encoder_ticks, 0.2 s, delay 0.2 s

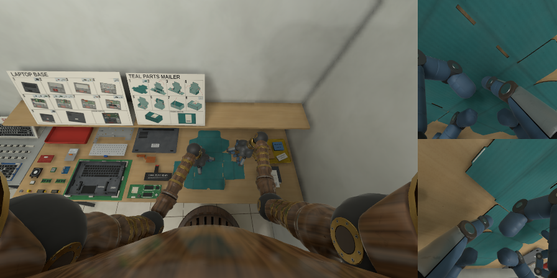R joints 5 7 3 72 25 -83 -102, 569 -189 41, 0 42 -91, 0 91 42, 15, tips 0 0 179, 34 0 132, 0 34 132, -34 0 132. L joints -23 -2 2 84 3 -72 -69, 524 53 34, 14 -10 -98, 1 99 -10, 15, tips 0 0 178, 34 0 132, 0 -34 132, -34 0 132. Torso joints 661. Base. Head 0 60. Camera 100 -1 1109, 50 0 -87, 0 -100 0
2104,2128,2087,2863,2327,1102,884,15,0,0,179,34,0,132,0,34,132,-34,0,132,1786,2030,2066,3000,2079,1227,1258,15,0,0,178,34,0,132,0,-34,132,-34,0,132,661,0,0,2048,2049,2733

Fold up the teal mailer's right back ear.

2104,2129,2087,2858,2328,1106,883,15,0,-1,179,34,0,133,0,34,132,-34,0,133,1787,2032,2067,2997,2079,1228,1256,15,0,0,178,34,0,132,0,-35,132,-35,0,133,661,0,0,2048,2047,2732
